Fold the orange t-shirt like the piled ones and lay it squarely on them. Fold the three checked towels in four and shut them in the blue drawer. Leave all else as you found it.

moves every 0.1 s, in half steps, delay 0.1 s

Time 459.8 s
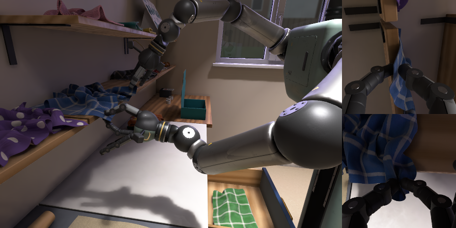C518 R464538443443582503504500600000t500492644i523577645m500509647r477587641e562464488 L456550391404477518525404510001t500508646i523397629m500490647r477397629e553531320

Lt500492496i500501501m500512495r500501501
Lt500478488i500503503m500531483r500504504
Lt500468479i500506505m500545467r500506505
Lt500465475i500507506m500549461r500506505
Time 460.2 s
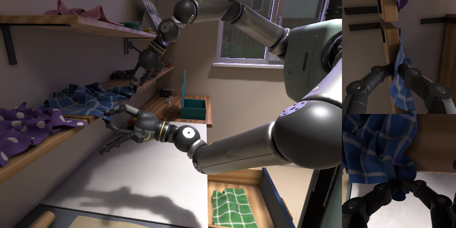C518 R464538443443582503504500600000t500492644i523577645m500509647r477587641e562464488 L456550391404477518525404510000t500507646i523399630m500490648r477399631e553531320

Li500506505r500506505
Li500506505r500506505
Li500507505r500506505
L507494503500500498500r500506504
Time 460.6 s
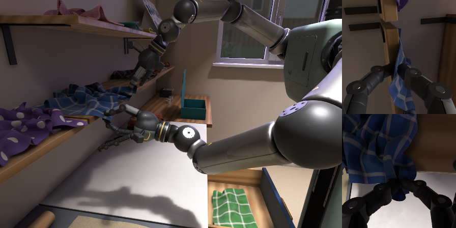C518 R464538443443582503504500600000t500492644i523577645m500509647r477587641e562464488 L456550391404477518525404510000t500506646i523406637m500490648r477406637e553531320

L511490502497500497500
L515486501494500493500i500503502r500503502
L517482502492500492500i500503502r500504502
L519480504490500492500i500503502
